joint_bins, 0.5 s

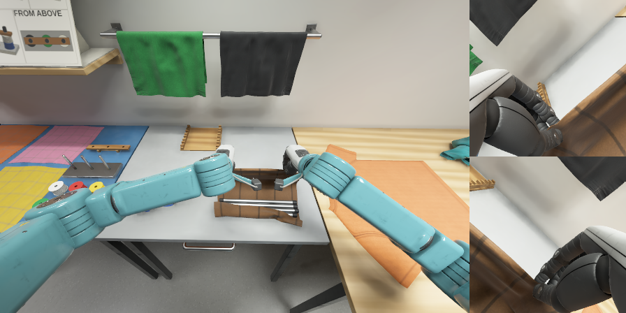R joints 46 35 -47 121 9 -84 55, 552 -164 861, 27 0 -96, 96 -1 27, 0, tips 16 43 123, 21 56 125, 4 54 124. L joints 66 18 -73 108 8 -91 74, 553 22 860, 26 0 -97, -97 1 -26, 0, tips 16 -42 123, 21 -55 124, 5 -54 123. Torso joints 234. Base. Head 0 45. Camera 180 0 1290, 71 0 -71, 0 -100 0

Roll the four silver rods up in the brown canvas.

111 137 125 156 110 121 138 0 128 128 128 128 128 128 128 128 128 122 133 118 155 113 111 140 2 128 128 128 128 128 128 128 128 128 128 128 128 128 128 128
